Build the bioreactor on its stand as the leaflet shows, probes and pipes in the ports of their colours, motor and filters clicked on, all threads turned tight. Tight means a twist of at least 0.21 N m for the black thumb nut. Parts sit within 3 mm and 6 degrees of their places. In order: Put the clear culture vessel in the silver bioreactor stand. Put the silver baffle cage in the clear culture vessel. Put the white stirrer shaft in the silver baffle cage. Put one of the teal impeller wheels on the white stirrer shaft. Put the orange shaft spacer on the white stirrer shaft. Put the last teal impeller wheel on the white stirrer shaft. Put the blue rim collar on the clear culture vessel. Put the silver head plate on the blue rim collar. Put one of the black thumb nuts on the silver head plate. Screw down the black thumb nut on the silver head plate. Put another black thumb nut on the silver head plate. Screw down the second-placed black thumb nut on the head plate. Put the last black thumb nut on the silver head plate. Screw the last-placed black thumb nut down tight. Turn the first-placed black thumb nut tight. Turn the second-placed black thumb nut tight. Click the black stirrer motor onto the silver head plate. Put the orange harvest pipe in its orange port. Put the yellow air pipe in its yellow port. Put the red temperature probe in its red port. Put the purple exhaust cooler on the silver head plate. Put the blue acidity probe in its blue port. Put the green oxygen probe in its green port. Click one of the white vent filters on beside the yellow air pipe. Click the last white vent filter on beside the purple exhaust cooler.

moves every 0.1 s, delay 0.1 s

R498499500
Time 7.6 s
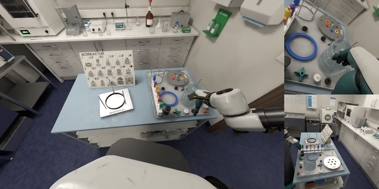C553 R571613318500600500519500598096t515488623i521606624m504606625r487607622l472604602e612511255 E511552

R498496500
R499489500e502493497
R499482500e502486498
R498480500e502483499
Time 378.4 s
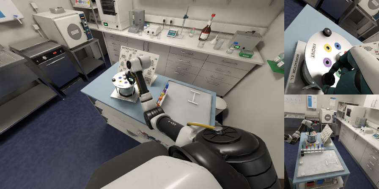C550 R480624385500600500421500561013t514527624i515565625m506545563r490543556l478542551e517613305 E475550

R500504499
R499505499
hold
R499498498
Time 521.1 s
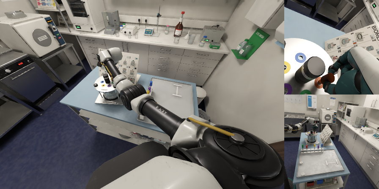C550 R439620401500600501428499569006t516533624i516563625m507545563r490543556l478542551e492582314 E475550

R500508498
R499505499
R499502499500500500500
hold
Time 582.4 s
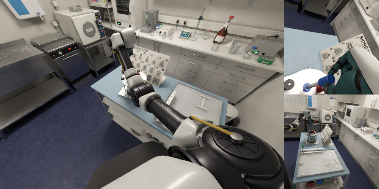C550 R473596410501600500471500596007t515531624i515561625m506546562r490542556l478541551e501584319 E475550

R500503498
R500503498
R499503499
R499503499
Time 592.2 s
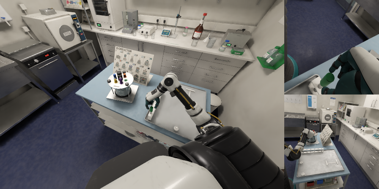C550 R517637336503598479401500486020t515522624i515571626m507544574r490541566l478539559e581614290 E475550

hold
Rt500506500i500493500
Rt500505500i501492500
Rt500504500i501492500
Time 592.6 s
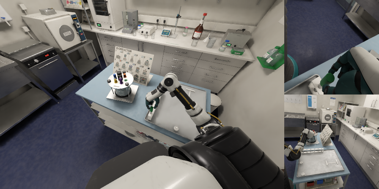C550 R517637336503598479401500486011t515528625i515565626m507544574r490541566l478539559e581614290 E475550

Rt500501500i500496499
Rt500507498i501493497m500500499
Rt501513496i502489495m500500497r500500497l501500497
Rt502516495i503486495
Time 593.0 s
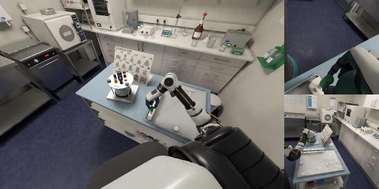C550 R517637336503598479401500486009t515529625i515561626m507544574r490541566l478539559e581614290 E475550

Rm500500497r500500497
Ri502485495m500500497r500500497l501500498
Rt501514496m500500497l501500498
Rm500500497r500500497l500500498
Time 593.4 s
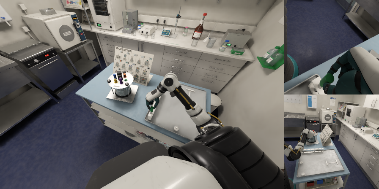C550 R517637336503598479401500486007t515531624i516561626m507544570r490541562l479539556e581614290 E475550

Rm500500497r500501497l500500498
R499492500
R499481499m500500497r500501497l500501498
R499466500
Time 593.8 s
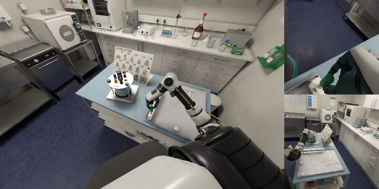C550 R517637336503598479401500486007t515531624i515561625m507544566r490541559l479539554e582613290 E475550

R498454499
R498444500m500501498r500501499l500501499
R498438502500501500500
R496439510500504501500
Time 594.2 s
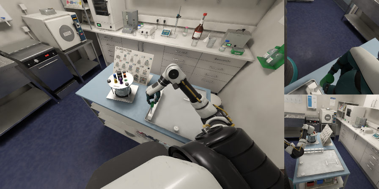C550 R517620336503598480401500486007t515531624i515561625m507544564r490542557l478541552e587604297 E475550

R492443523501510503500
R487455538501516505500
R483471550502521506500
R479484557502524506500
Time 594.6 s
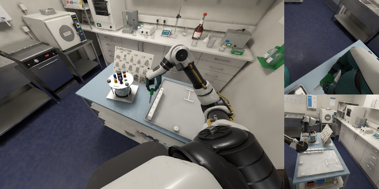C550 R514598345497598481400496499007t515531624i515561625m507545563r490542556l478541551e583596309 E475550

R478491559503525505500
R476493559502526505500
R474494558501527504500
R470495555499527503500
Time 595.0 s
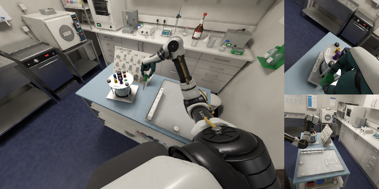C550 R505593369483598486406488532007t515531624i515561625m507545563r490542556l478541551e564601316 E475550

R466496549498526501500
R462496540497524499500
R459495530497522497500
R458494521497519496500
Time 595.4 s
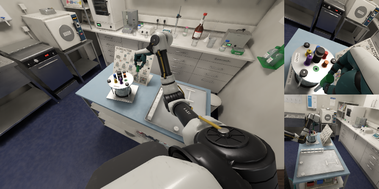C550 R493591389476596489423488563007t515531624i515561625m507545563r490542556l478541551e538599322 E475550

R460493514497516495500
R463495509498513495500
R466498506498511495500
R474504504498509496500
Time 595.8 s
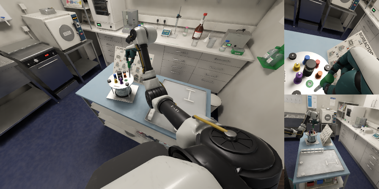C550 R477589397479597489439495579007t515531624i515561625m507545563r490542556l478541551e516592322 E475550

R482509502499506497500
R490513501500504498500
R496513499
R499509498
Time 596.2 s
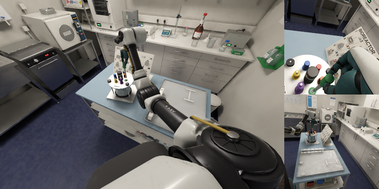C550 R469592399482598489447500585007t515531624i515561625m507545563r490542556l478541551e508590320 E475550

hold
hold
hold
hold
hold
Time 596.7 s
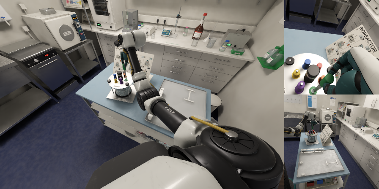C550 R469595398482598489447499585007t515531624i515561625m507545563r490542556l478541551e508592319 E475550

R500498498
hold
hold
R500498498
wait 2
R499499498
R497500498499500499500
R496501498498500499500
R497500498
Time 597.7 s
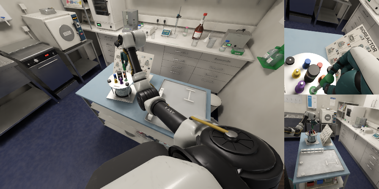C550 R469595398482598489447500585007t515531624i515561625m507545563r490542556l478541551e508592319 E475550

R499500498
R499501498
R499502498
R499502498
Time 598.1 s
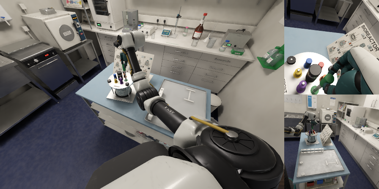C550 R468596398483598487447502585007t515531624i515561625m507545563r490542556l478541551e507591319 E475550

R500502498
R500503499
R500503499
R499503498
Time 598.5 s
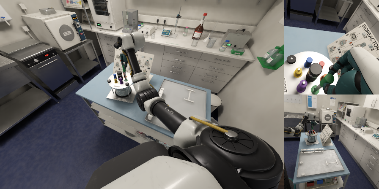C550 R468598398483598487447502585007t515531624i515561625m507545563r490542556l478541551e507592319 E475550

R499502498
hold
hold
hold
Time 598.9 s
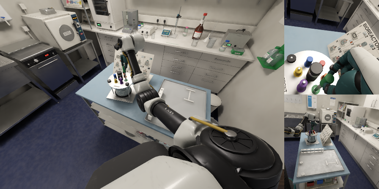C550 R468600398483598487447502585007t515531624i515561625m507545563r490542556l478541551e508593318 E475550

R500503498
R500508498
R500513499
R499516499
R499519499
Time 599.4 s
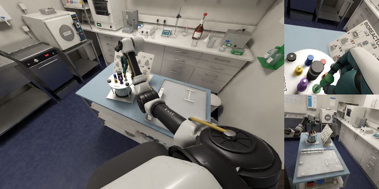C550 R468603398483598487447502585007t515531624i515561625m507545563r490542556l478541551e508595317 E475550

R499520498
R499520498
R500517498
R500515499
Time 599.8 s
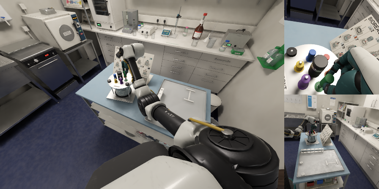C550 R468612398483598487447502585007t515531624i515561625m507545563r490542556l478541551e509599315 E475550

R500513499
R499510499
R499509498
R499507498
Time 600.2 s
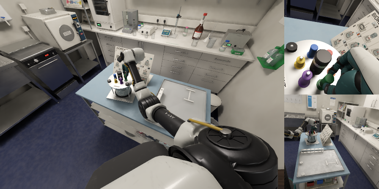C550 R468618398483598487447502585007t515531624i515561625m507545563r490542556l478541551e510601314 E475550

R500505498
hold
hold
R499498499
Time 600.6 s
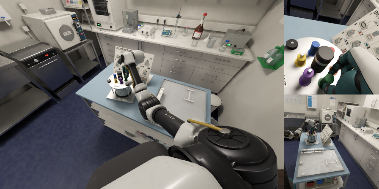C550 R468621398483598487447502585007t515531624i515561625m507545563r490542556l478541551e510602313 E475550

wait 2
Rt500508498i501493498
Rt500499500i500499500
Rt500498500i500502500
Rt500496500i500504500
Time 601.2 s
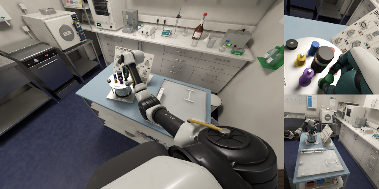C550 R468621398483598487447502585009t515530624i515562626m507545563r490542556l478541551e510602313 E475550

Rt500496500i500504500
hold
Rt500499500i500503500m500499505r500500503l500499502
Rm500499506r500499504l501498505
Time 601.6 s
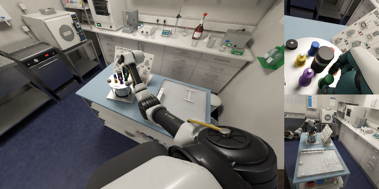C550 R468621398483598487447502585015t515525624i515566626m507545563r490542556l478541551e510602313 E475550

Rm500499504r500500505l500499504
Rm500498504r500500504
Rm499498504r500500503l500500502
hold
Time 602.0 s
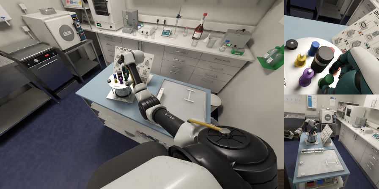C550 R468621398483598487447502585015t515525624i515568626m507543569r490542562l478540556e510602313 E475550

Rm500500502r500500502
Rm500501502l501500502
Rr500499501
R500496498r500499501
R500487498m500501501l500500501
R501476497500499500500t500495500i500505500m500501501r500499501
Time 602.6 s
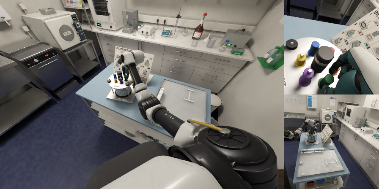C550 R468621398483598487447502585015t515525624i515568626m506543573r490541565l479539559e510602313 E475550

R509472488500493499500t500491500i500509500
R519475476501486499500
R530489463502478498500t500495500
R536503455503473498500
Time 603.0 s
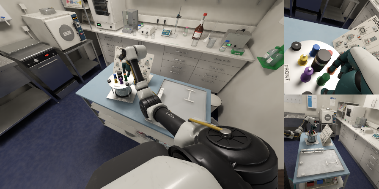C550 R472612394485598487440501580027t515518624i515576626m506543574r490540566l479539559e513602314 E475550

R539514452503471497500
R539518452503470498500
R538521452502471498500
R538524452502471499500
